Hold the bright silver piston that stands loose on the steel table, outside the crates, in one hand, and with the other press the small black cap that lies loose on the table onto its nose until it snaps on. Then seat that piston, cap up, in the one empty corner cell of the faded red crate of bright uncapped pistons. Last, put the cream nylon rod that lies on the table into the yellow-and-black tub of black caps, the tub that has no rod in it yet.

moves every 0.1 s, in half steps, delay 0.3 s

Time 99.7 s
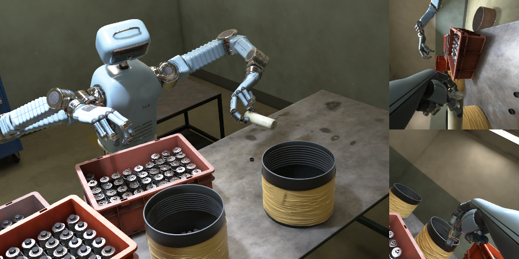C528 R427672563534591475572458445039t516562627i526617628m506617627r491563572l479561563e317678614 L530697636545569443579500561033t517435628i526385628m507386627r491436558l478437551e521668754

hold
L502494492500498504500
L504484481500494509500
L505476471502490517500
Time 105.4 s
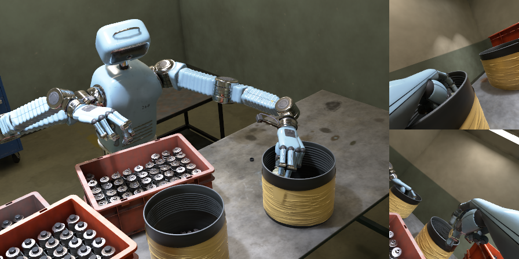C528 R427672563534591475572458445039t516562627i526617628m506617627r491563572l479561563e317678614 L545715564471592472494528596055t517447628i526375627m507375627r491437567l479440560e510686669

L499490502
L498476503497500501500
L499462506
L497444505
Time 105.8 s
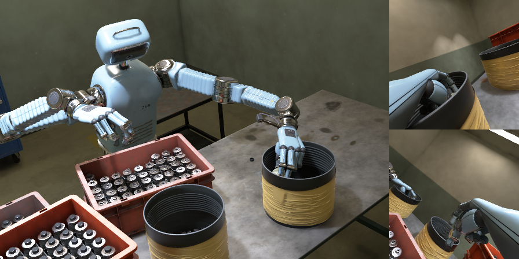C528 R427672563534591475572458445039t516562627i526617628m506617627r491563572l479561563e317678614 L545715564471591472494528596055t516446628i526376627m507375627r491437571l480439563e510686668

L494430506497498501500
L495426509
L496424511497500501500
L495424509497500501500
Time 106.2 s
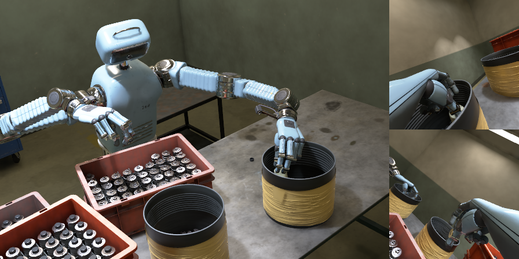C528 R427672563534591475572458445039t516562627i526617628m506617627r491563572l479561563e317678614 L544705565471591471494529596055t516446628i526376627m507375627r491437572l480439563e513683673

L492426509497500501500
L490430517497498501500
L484436528497498501500
L476444542
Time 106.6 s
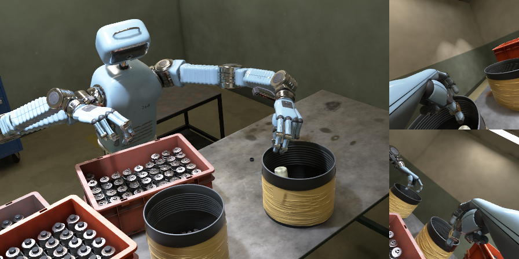C528 R427672563534591475572458445039t516562627i526617628m506617627r491563572l479561563e317678614 L543689567471590469493531595055t516446628i526376627m507375627r491437572l480439563e516676677

L471452552
L467462559
L467470555
L475478541
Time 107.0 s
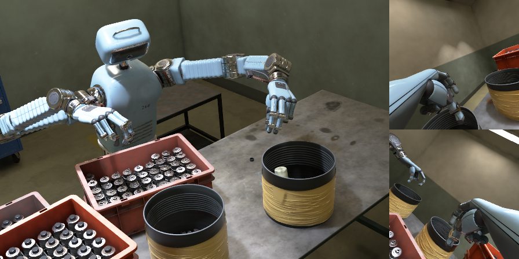C528 R427672563534591475572458445039t516562627i526617628m506617627r491563572l479561563e317678614 L539675574471590467492532594055t516446628i526376627m507375627r491437572l480439563e521669687

L485486526
L493492512
hold
hold
